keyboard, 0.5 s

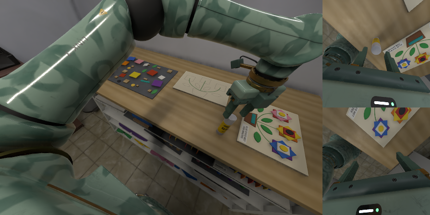R 428 244 70, 0 100 1, 95 0 32, 110. L 246 285 223, 0 100 1, 99 -1 11, 50. Base. Head 32 49. Camera 413, 0 75 66, 100 0 0

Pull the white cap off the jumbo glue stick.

L> f25
